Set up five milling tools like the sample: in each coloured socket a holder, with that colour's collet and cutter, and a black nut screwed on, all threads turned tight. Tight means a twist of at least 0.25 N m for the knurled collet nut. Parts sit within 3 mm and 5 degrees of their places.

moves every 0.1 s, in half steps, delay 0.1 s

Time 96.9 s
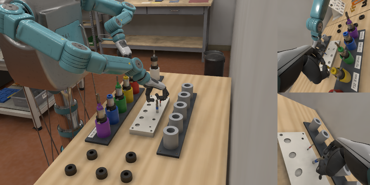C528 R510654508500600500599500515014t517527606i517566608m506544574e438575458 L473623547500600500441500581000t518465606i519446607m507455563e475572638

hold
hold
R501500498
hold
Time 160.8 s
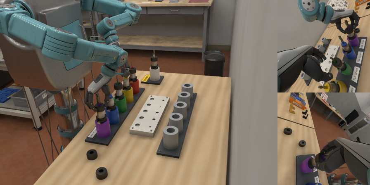C528 R448635476500600500410500455033t516523624i524571625m506571625e432556441 L466623529499600500419500559051t515486624i524420625m506420625e482576609

L489536470501418498500
L490540476503430499500
L491544484503454499500
L496542492501476498500t500495500i500504500m500505500
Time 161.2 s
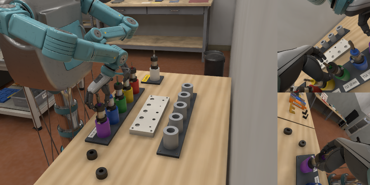C528 R448635476500600500410500455033t516523624i524571625m506571625e432556441 L464631524499600500401499514051t515486624i524420625m506420625e475588592

L498530499t500490500i500510500m500510500
L500516500500498500500t500488500i500512500m500512500
Lt500489500i500511500m500510500
Lt501495499i500501499m500502499
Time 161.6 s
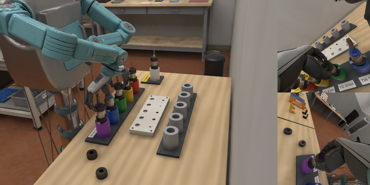C528 R448635476500600500410500455033t516523624i524571625m506571625e432556441 L464635524500600500400500510035t515480625i524430626m506429626e473590591

Lt502482495i499505498m500506497
Lt503471490i498511496m500511494
Lt503470491i498513497m500513495
Lt503470490i498516496m500516495
R499502502500512500500 L500500500500512500500
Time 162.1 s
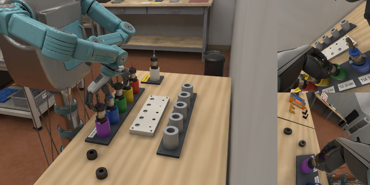C528 R448635476500600500410500455033t516523624i524571625m506571625e432556441 L464635524500600500401500510033t515477624i524429625m506429625e473590591

R499502502500540500500e490502490 L500500500500540500500e525472527
R499502502501570498500 L501502498500570500500
R499502502501596498500 L501502498500594500500
R500502500500610500500e452510457 L500502500500608500500e542430580
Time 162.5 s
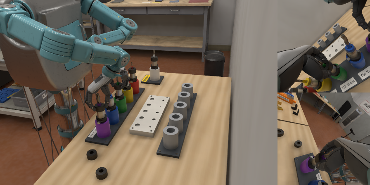C528 R448635477501600500400501499033t516523624i524571625m507571625e428558436 L464635524500600500415500553033t515478624i524430625m506430625e479583601

R500502500502614501500 L500502500502614501500
R502502501503614499500e433504449 L498502499501616503500e532414556
R500502500501614498500 L497504501501616503500
R500502500500602500500 L497502501499602502500e527398489
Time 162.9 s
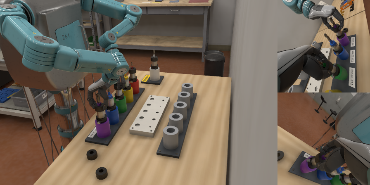C528 R448635476500600499431501573033t516523624i524571625m507571625e414558426 L464635524501600501482499598033t515478624i524430625m506429625e486564612

R502502501503572499500 L499502502499568502500
R502502501503544499500 L499502502499540502500
R502502501500532500500 L497502501501530503500
R502502501500528500500 L497502501502528501500
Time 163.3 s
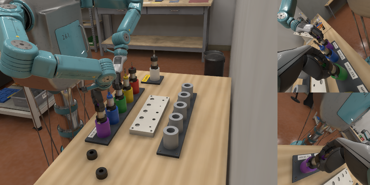C528 R448635476500600500465500594033t515523624i524570625m507571625e405558421 L464635524500600500521500598033t515478624i524430625m506429625e489550606

R502502501501528498500 L497502501502528501500
R502502501501530498500e480492491 L496502502502528501500e496434439
R502502501500530500500 L502502501501526498500
R502502501500536500500 L501504498501534498500e501516498
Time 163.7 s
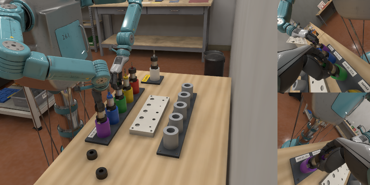C528 R448635476500600500482500598033t515523624i524570625m507571625e401557419 L464635524500600500538500593033t515478624i524430625m506429625e489538596

R502502501500552500500 L498502499502552501500
R502502501498566499500 L499502502501568503500e498618542
R503502499498572499500 L499502502501574503500
R501502498500572500500 L499502502500572500500
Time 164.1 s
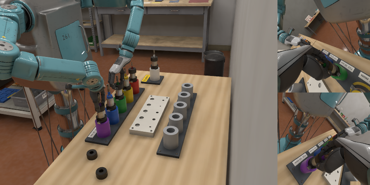C528 R448635477500600499528501596033t515522624i524570625m507571625e392555416 L464635524500600500575500566033t516478624i524430625m506430625e489556601

R501502498501572498500 L499502502500570500500
R500502500501570498500e459510496 L499502502502570501500
R499502502502570501500e454532500 L499502502502572501500
R500502500502572501500e455548505 L499502502501572498500
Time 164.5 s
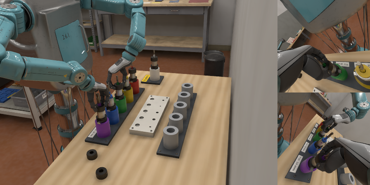C528 R448635477500600500566500575033t514522624i524570625m507571625e383558415 L464635524500600500596500527033t516478624i524430625m506430625e487560590

R500502500500576500500t504530490e462554510 L499502502501574498500
R500504500498586499500 L499502502501584498500
R501504498498596499500 L499502502501596498500e471498419
R501502498501606498500 L501502503503604499500e465510424
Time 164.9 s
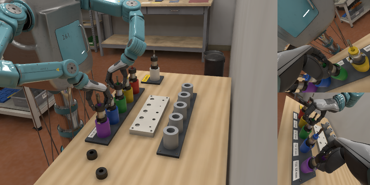C528 R448635477499600500598501518033t514522624i524570625m507571625e379569417 L464635524500600499592500461033t516478624i524430625m506430625e482561575

R501502498501612498500t505529491i498486496m499486495 L501502503503610499500t502471491i498513497m499513495e462532439
R501502498498596499500t502514497i499493498m500493498 L502502501501594498500t501485497i499506499m500506498e469538461
R500502500497568501500t499500500i499500500m501500500 L502502501501564498500t499500500i500499500m501500500e479530478
R500502500499518502500t499499500i500501500m500501500 L500502500501516498500t500501500m501499500
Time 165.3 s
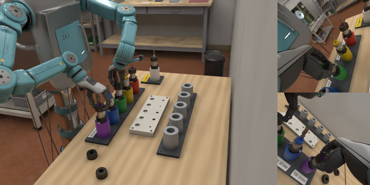C528 R448635477500600500588500453035t514521624i524570625m507572625e388583425 L464635524499600500550500413035t516479624i524429625m506429625e476567566

R498502499499466502500t500499500i500502500m500502500 L500502500501466498500t500501500i500499500m500499500
R498502499500424500500t500499500i500502500m500502500 L502502501499424497500t500501500i500498500m500498500
R500502500500400500500t500497500i500503500m500503500 L502502501501400498500t500503500i500497500m500497500
R500500500500394500500t500494500i500506500m500506500 L503500502500394500500t500506500i500494500m500494500
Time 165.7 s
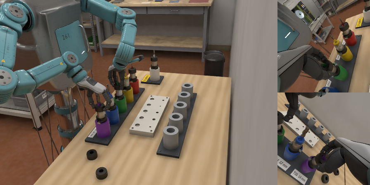C528 R448636477499600499600501497040t514519624i524574625m507575625e381574419 L464635524500600500583500444040t516482624i525427625m507427625e479571574

R500498500500398500500t501495500i500506500m500503500 L502500501500398500500t500504500e523516582
R501496498503406499500t501497500i500503500m500502500e505436482 L502500501500406500500i499497500
R501496498503418499500t501500500e526440487 L502500501500418500500t499500500
R504498498503428499500e540448491 L502498501499428502500
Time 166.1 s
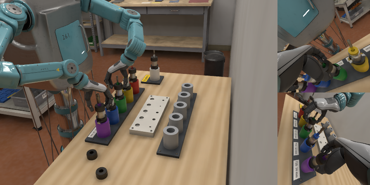C528 R448635477499600499579501561049t515515624i524578625m506578625e381561415 L464635524500600501600500509048t516486624i524422625m507422625e483573590

R503500499501432498500 L500500500497432501500
R502498497500430500500 L500500500498430499500t500499500
R501498498500428500500 L500500500500428500500
R502500501502426501500 L500500500499426502500
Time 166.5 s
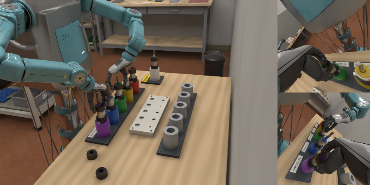C528 R448635476500600499546501589048t515515624i524578625m506578625e389556416 L464635524501600500586499552048t515485624i524422625m507422625e483575604

R501500503502414501500 L499500502499416502500e488516567
R501498503500400500500 L499500502500404500500e466548569
R502498501500394500500 L499500502500396500500e442582559
R500500500500392500500 L500500500500392500500e435586540
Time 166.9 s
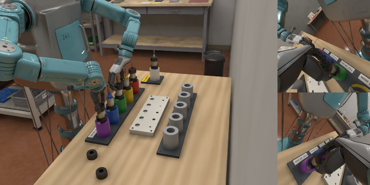C528 R448635477500600500482500598048t515515624i524578625m506578625e403559420 L464635524500600501538499593048t515485624i524422625m507422625e476585617

R500500500500390500500e588502544 L503502499500388500500
R500500500498388499500 L503500499498386499500
R501500498498386499500 L501500498499386497500
R500502500497386501500e572496555 L500500500501386498500
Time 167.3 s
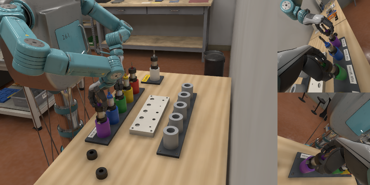C528 R448635477500600501417500555048t515515624i524578625m506578625e420560430 L464635524499600500459500591048t515485624i524422625m507422625e463600616

R500502500496386499500e567480554 L500500500501384498500
R501500498497386498500 L500500500501384498500t500499500m500501500
R499500497498406499500t500506500i500494500m500494500e540484537 L497500501501404498500t500494500i500506500m500506500
R499500497499436502500t500512500i500488500m500488500 L496502499503436499500t500488500i500512500m500512500
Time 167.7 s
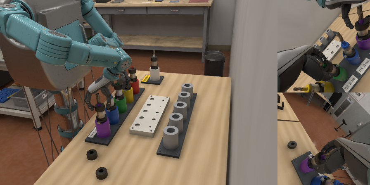C528 R448635477500600501403500477048t515515624i524578625m506578625e431556439 L464635524499600499405500532047t515484625i524422625m507422625e449611599

R501500498497466501500i500488500m500488500 L497502501503464499500t500488500i500512500m500511500
R501502503498486499500t500502500i499500500m500500499 Lt500497499i500499500m500500499
R502502501t501514496i498496498m500497497 Lt502485496i499503498m499505497
Rt502525493i498490497m499491496 Lt503473492i498509497m499510495
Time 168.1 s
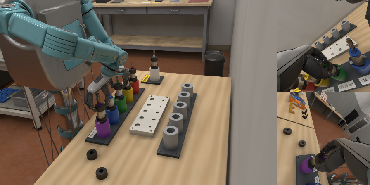C528 R448635477500600500411500455036t515521624i524572625m506572625e433555441 L464635524500600500400500510036t515479624i524428625m507428625e446612595

Rt502529491i498486496m499488496 Lt504471491i498513497m499514495
Rt503529491i498483496m499485496 Lt503470490i498515496m499516494
Rt503529491
hold
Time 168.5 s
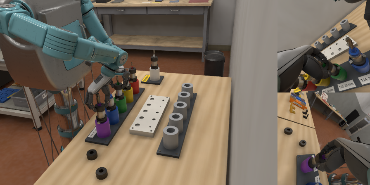C528 R448635476500600500411500455034t515523624i523571625m505571625e433555441 L464635524500600500401500510033t515477624i523429625m506428625e446612595

R500500500500520500500 L500500500500520500500m500516495
R500500500500550500500 L502500501500550500500e534488543
R500500500500580500500 L502500501500578500500
R499500502502600501500e462510464 L500500500502600501500
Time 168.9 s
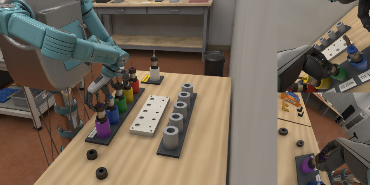C528 R448635476500600499401500487034t515522624i523571625m505570625e430557438 L464635524500600500409500541033t516477624i523429625m506429625e452610603

R500500500503610499500 L500502500502610501500
R500500500501612498500e439506451 L500502500500614500500
R500500500500612500500 L500502500499614502500
R500500500500612500500e423498449 L498502499501614503500
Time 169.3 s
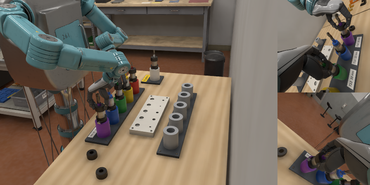C528 R448635476500600500416501555034t515522624i523571625m505570625e417558428 L464635524501600501458499591033t516477624i523429625m506429625e466597618

R500500500500612500500 L498502499501614503500
R500500500501610498500 L499502502499610502500t501470490
R500502500501608498500e416488463 L500502500499608502500
R500502500500608500500t502531490i499485496 L500502500501608503500
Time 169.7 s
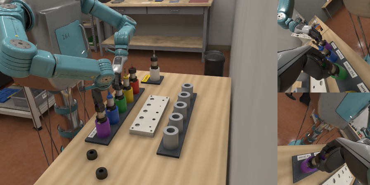C528 R448635476500600499483501598034t515522624i523571625m505570625e400557418 L464635524501600500537499593033t516477624i523429625m506429625e477583615

R501502498500600500500 L500500500501602503500
R500502500503584499500 L500500500501586503500
R500500500503574499500 L498500499500574500500
R499500502500570500500e458518498 L498500499500570500500
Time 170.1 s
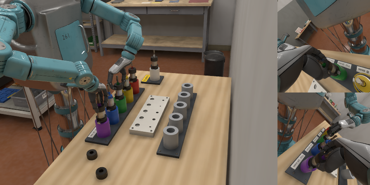C528 R448635476500600500548500588033t514522624i524571625m506570625e388554415 L464635524499600500587501549033t515477624i523429625m506429625e480580601

R499502502500570500500e450542502 L498502499500572500500
R500502500500572500500e454552507 L497500501501574498500t500470490i499514497
R500502500500576500500e463556511 L497500501501576498500
R500502500500586500500t506530490 L498502499501586498500
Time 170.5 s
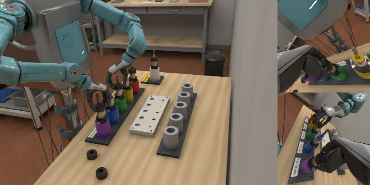C528 R448635477499600500589501546033t512522624i524570625m505571625e379564416 L464635524500600500600500491033t514477624i524429625m506429625e480577586

R500502500500598500500 L498502499500596500500
R501502498500608500500 L497502501500606500500
R501500498498610499500t505526492i498488497m500488496 L497502501501608498500t501474492i499512497m500513495
R500500500498590499500t501511498i499495499m500495499 L497500501501588498500t500489498i499505499m500505499e484478450
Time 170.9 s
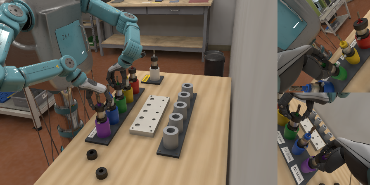C528 R448635477500600501599501483033t514522624i524570625m506570625e383579422 L464635524499600500574500433033t514478624i524430625m506429625e476573571

R500500500498558499500t499500500i500501500m500501500 L499500502501558498500t500501500i500499500m500499500
R500500500499506502500t499499500m500501500 L500502500499506497500i500498500
R500502500499458502500t500499500i500502500m500502500 L498502499499456497500t500501500i500498500m500498500
R500502500499420502500t500498500i500502500m500502500 L500502500500418500500t500501500i500498500m500498500e520504541
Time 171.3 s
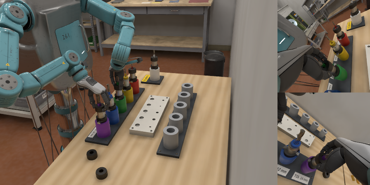C528 R448635477500600500591500459038t513520624i524572625m506572625e384582424 L464635524500600500556500417038t514480624i524428625m506427625e475572569

R499502502499398502500t500496500i500504500m500504500 L502500501500398500500t500504500i500496500m500496500
R499500502500392500500t501494500i500505500m500507500 L502500501500396500500t501506500i500494500m500495500e528508575
R497500501502398501500t502496500m501504500 L499500502499400502500t501504500i500496500
R500498500503408499500t502498500e510440482 L500500500500408500500t501501500
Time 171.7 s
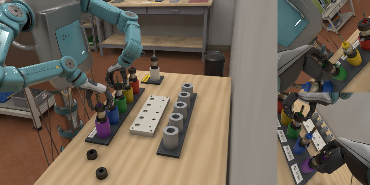C528 R448636477499600499596501529047t513516624i524577625m506578626e378567417 L464635524500600501596500473047t514485624i524423625m506423625e481574583

R503498499503420499500t501500500e531442487 L502500501500420500500e505524577
R502500497501428498500e542450492 L503500499497428501500
R502500497500430500500 L500500500497430501500
R502500497500430500500 L500500500500428500500
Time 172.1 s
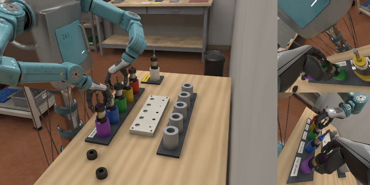C528 R448636476500600499560500580049t515515624i524578625m507578625e385557415 L464635524500600500593500537048t515485624i524422625m506422625e481578599

R500500500500426500500 L500500500500426500500
R501500503500420500500 L500500500500422500500
R501498503502410501500 L499500502499412502500
R501500503501398503500 L497500501497400501500e464544565
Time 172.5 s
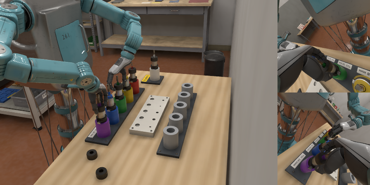C528 R448636476500600500506500600049t515515624i524578625m507578625e395559417 L464635524500600501557499582048t515485624i524422625m506422625e480580612

R500500500500390500500e591508534 L497500501498392499500e439578553
R500500500498386499500 L502500501500388500500
R500500500498386499500 L502500501500386500500
R500500500497386501500e586500552 L501500498498384499500
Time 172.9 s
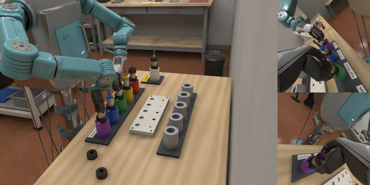C528 R448635477501600501431500573049t515515624i524578625m507578625e413561426 L464635524499600501481499598048t515485624i524422625m506422625e468595619

R501500498497386501500 L501500498498384499500
R501502498497386501500e570486554 L500500500501384498500
R501502498497386501500 L500500500503386499500
R501500498498392499500t500503500i499497500m500497500e548482543 L500500500503390499500t500497500i500502500m500503500e439540406
